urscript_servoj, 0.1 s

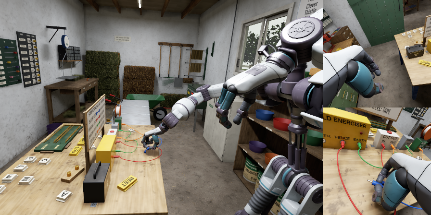R joints 67 63 -81 108 27 -64 102, 673 -348 42, 11 16 -98, 81 -58 0, 0, tips 25 46 132, 27 71 135, 9 55 79. L joints 99 80 -58 141 79 -90 77, 475 291 488, 5 -18 -98, -96 -26 0, 23, tips 21 -36 153, 30 -80 155, 6 -80 154. Torso joints 544. Base. Camera 729 751 643, -11 -96 -26, -99 10 6
servoj([1.1698, 1.0910, -1.4169, 1.8810, 0.4768, -1.1107, 1.7767]) # right
rq_move(255) # right
set_thumb([0.025, 0.046, 0.132]) # right
set_index([0.027, 0.071, 0.135]) # right
set_middle([0.009, 0.055, 0.079]) # right
servoj([1.7329, 1.4009, -1.0058, 2.4559, 1.3747, -1.5764, 1.3449]) # left
rq_move(205) # left
set_thumb([0.021, -0.036, 0.153]) # left
set_index([0.030, -0.080, 0.155]) # left
set_middle([0.006, -0.080, 0.154]) # left
set_torso([0.544])
set_base([0.000, 0.000, 0.0000])

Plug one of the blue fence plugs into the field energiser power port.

servoj([1.1699, 0.9872, -1.3903, 1.8553, 0.4566, -1.3088, 1.9197]) # right
set_thumb([0.028, 0.069, 0.118]) # right
set_index([0.032, 0.049, 0.120]) # right
set_middle([0.009, 0.055, 0.080]) # right
servoj([1.7346, 1.4024, -1.0040, 2.4580, 1.3771, -1.5765, 1.3459]) # left
rq_move(204) # left
set_thumb([0.022, -0.036, 0.153]) # left
set_base([0.000, 0.000, -0.0001])
